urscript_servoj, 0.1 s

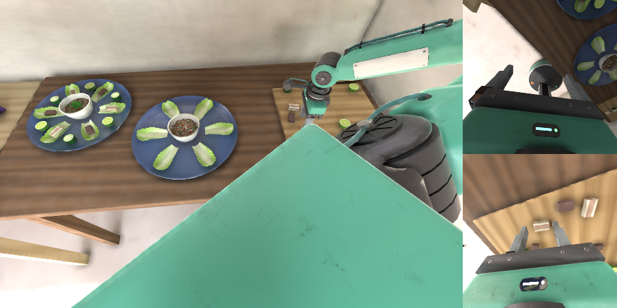R joints 41 106 -74 122 83 -56 -28, 313 -557 84, 1 0 -100, 74 -68 1, 53. L joints 104 40 -90 94 101 -98 55, 609 202 351, 0 0 -100, 0 -100 0, 110. Torso joints 687. Head -40 58. Camera 106 -46 643, 40 -34 -85, -64 -77 0
servoj([0.7098, 1.8549, -1.2953, 2.1275, 1.4498, -0.9698, -0.4825]) # right
rq_move(133) # right
servoj([1.8100, 0.6973, -1.5622, 1.6429, 1.7664, -1.7176, 0.9615]) # left
rq_move(0) # left
set_torso([0.687])
set_head([-0.6996, 1.0107])

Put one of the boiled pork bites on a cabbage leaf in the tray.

servoj([0.6877, 1.8654, -1.3399, 2.1002, 1.4385, -0.9108, -0.5009]) # right
servoj([1.8090, 0.6967, -1.5629, 1.6421, 1.7655, -1.7169, 0.9608]) # left
